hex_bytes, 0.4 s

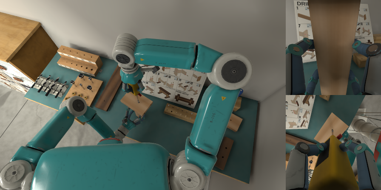R -73 586 328, 1 100 -1, -69 0 -72, 34, tips 0 -25 121, 24 0 122, 0 23 122, -24 0 121. L -85 903 339, 58 0 81, 57 -71 -41, 79, tips 0 48 123, 45 0 122, 0 -45 122, -48 0 123. Base. Camera 1025, -6 90 44, 100 7 0

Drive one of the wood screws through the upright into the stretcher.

80280086E800800800D848008008008008008008008008008008008008008008008008008007DF800800800800800800800800800800800800800800800
